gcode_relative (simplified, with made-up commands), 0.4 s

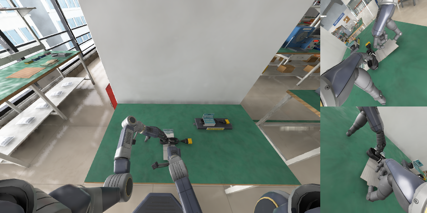R 367 -58 10, 7 0 -100, 100 1 7, 30, tips 16 15 107, 16 78 108, 6 43 74, -10 40 66, -21 40 59. L 468 36 27, 1 -18 -98, 0 98 -18, 96, tips 14 26 117, 20 -110 121, 4 -116 122, -13 -107 121, -28 -104 103. Base. Camera 112 2 715, 71 1 -70, 1 -100 0

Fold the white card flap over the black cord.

T1 G91 G1 X15.6 Y0.2 Z30.1 A0.0 B-2.2 C0.0 S28.8
T1 M100 (thumb) -1.2 0.5 -0.7
T2 M100 (index) -0.5 -3.0 -2.5
T2 M100 (ring) 0.4 1.5 1.5
